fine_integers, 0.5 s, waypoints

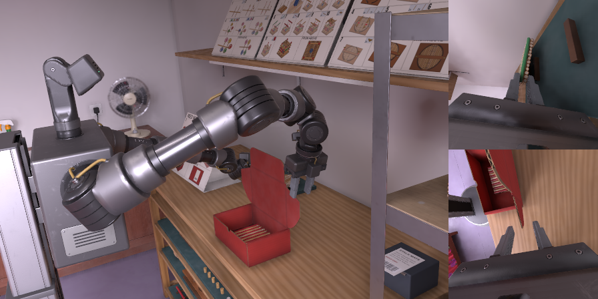R 626 -171 224, -5 27 -96, 100 8 -3, 40. L 817 557 60, 66 72 -20, -13 -14 -98, 16. Base. Camera 38 -1128 720, 34 89 -30, 92 -38 -9
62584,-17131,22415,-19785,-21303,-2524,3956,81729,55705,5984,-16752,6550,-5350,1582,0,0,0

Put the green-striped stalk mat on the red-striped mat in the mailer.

62607,-17119,22356,-19934,-21200,-2522,3956,81683,55074,8384,-16820,6566,-5394,0,1,-1,6
